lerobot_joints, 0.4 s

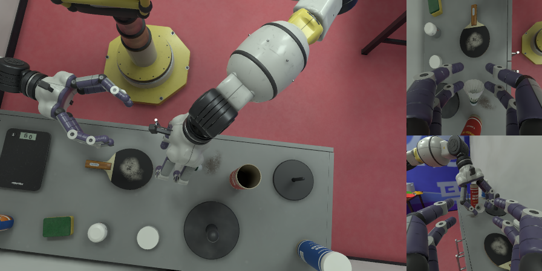R joints 121 31 -113 121 -38 -17 -123, 628 178 235, 29 95 -7, 96 -29 0, 110, tips 29 -68 235, 29 67 235, -29 68 235, -29 -68 235. L joints -37 127 53 103 -55 66 -145, 720 354 149, 25 -35 -90, -96 1 -27, 58, tips 29 42 234, 29 -41 234, -29 -43 234, -29 43 234. Torso joints 371. Camera 811 466 1089, -19 -2 -98, -11 99 0
{"right_j1.pos": 120.7, "right_j2.pos": 30.7, "right_j3.pos": -112.6, "right_j4.pos": 121.1, "right_j5.pos": -37.5, "right_j6.pos": -17.0, "right_j7.pos": -122.8, "right_grip.pos": 54, "right_thumb_x.pos": 29.5, "right_thumb_y.pos": -67.8, "right_thumb_z.pos": 235.0, "right_index_x.pos": 29.5, "right_index_y.pos": 67.3, "right_index_z.pos": 234.9, "right_middle_x.pos": -29.5, "right_middle_y.pos": 67.7, "right_middle_z.pos": 234.9, "right_ring_x.pos": -29.5, "right_ring_y.pos": -67.6, "right_ring_z.pos": 234.9, "left_j1.pos": -36.7, "left_j2.pos": 126.6, "left_j3.pos": 52.9, "left_j4.pos": 102.7, "left_j5.pos": -54.7, "left_j6.pos": 66.3, "left_j7.pos": -145.1, "left_grip.pos": 29, "left_thumb_x.pos": 29.5, "left_thumb_y.pos": 42.2, "left_thumb_z.pos": 234.3, "left_index_x.pos": 29.5, "left_index_y.pos": -41.2, "left_index_z.pos": 234.1, "left_middle_x.pos": -29.5, "left_middle_y.pos": -42.7, "left_middle_z.pos": 234.2, "left_ring_x.pos": -29.5, "left_ring_y.pos": 42.9, "left_ring_z.pos": 234.3, "t1.pos": 371.5}

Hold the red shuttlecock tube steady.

{"right_j1.pos": 120.7, "right_j2.pos": 30.7, "right_j3.pos": -112.6, "right_j4.pos": 121.1, "right_j5.pos": -37.5, "right_j6.pos": -17.0, "right_j7.pos": -122.8, "right_grip.pos": 54, "right_thumb_x.pos": 29.5, "right_thumb_y.pos": -68.4, "right_thumb_z.pos": 235.0, "right_index_x.pos": 29.5, "right_index_y.pos": 67.7, "right_index_z.pos": 234.9, "right_middle_x.pos": -29.5, "right_middle_y.pos": 68.1, "right_middle_z.pos": 234.9, "right_ring_x.pos": -29.5, "right_ring_y.pos": -68.0, "right_ring_z.pos": 234.9, "left_j1.pos": -36.2, "left_j2.pos": 125.4, "left_j3.pos": 53.0, "left_j4.pos": 102.9, "left_j5.pos": -54.1, "left_j6.pos": 65.4, "left_j7.pos": -144.1, "left_grip.pos": 29, "left_thumb_x.pos": 29.5, "left_thumb_y.pos": 42.5, "left_thumb_z.pos": 233.6, "left_index_x.pos": 29.5, "left_index_y.pos": -42.0, "left_index_z.pos": 233.4, "left_middle_x.pos": -29.5, "left_middle_y.pos": -40.6, "left_middle_z.pos": 233.6, "left_ring_x.pos": -29.5, "left_ring_y.pos": 41.1, "left_ring_z.pos": 234.5, "t1.pos": 371.4}
